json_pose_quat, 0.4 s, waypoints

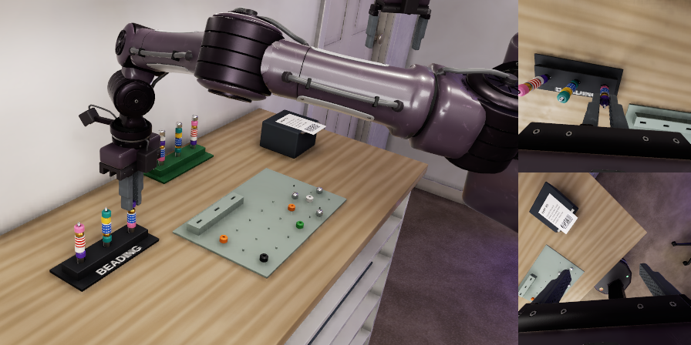R 555 -229 1209, 0 0 -100, -43 -91 0, 110. L 567 435 971, 0 0 -100, 40 -92 0, 14. Base. Camera -205 831 1509, 65 -59 -47, -62 -77 11
{"right": {"position": [0.555, -0.229, 1.209], "rotation": [0.000, -0.976, 0.218, 0.001], "gripper": 0.110}, "left": {"position": [0.567, 0.435, 0.971], "rotation": [0.002, -0.979, -0.206, 0.001], "gripper": 0.014}, "base": [0.000, 0.000, 0.000]}

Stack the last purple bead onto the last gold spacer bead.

{"left": {"position": [0.567, 0.434, 0.968], "gripper": 0.029}}
